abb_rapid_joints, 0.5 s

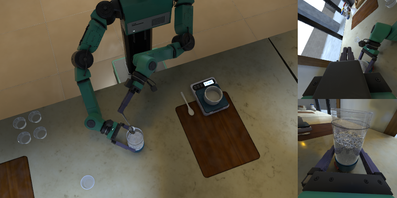R joints 72 49 -115 52 32 49 -129, 653 -250 60, 65 72 -24, 74 -67 0, 74. L joints 61 -12 -63 79 21 -48 -22, 554 -279 256, 59 -74 -33, -63 -17 -75, 2. Torso joints 671. Camera 1028 -318 1363, -40 14 -91, 33 94 0
T_ROB_R: MoveAbsJ [71.6,49.3,-115.2,52.1,32.2,48.7,-128.7], vmax, fine, tool0;
T_ROB_R: g_MoveTo 73.9;
T_ROB_L: MoveAbsJ [61.2,-11.5,-62.8,79.4,21.2,-48.3,-22.1], vmax, fine, tool0;
T_ROB_L: g_MoveTo 2.1;
Set_torso [671.0];

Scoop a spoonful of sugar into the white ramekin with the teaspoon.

T_ROB_R: MoveAbsJ [71.6,49.4,-115.2,52.2,32.2,48.8,-128.6], vmax, fine, tool0;
T_ROB_R: g_MoveTo 67.8;
T_ROB_L: MoveAbsJ [76.5,-3.2,-80.4,80.5,27.3,-39.7,-2.5], vmax, fine, tool0;
T_ROB_L: g_MoveTo 0.3;
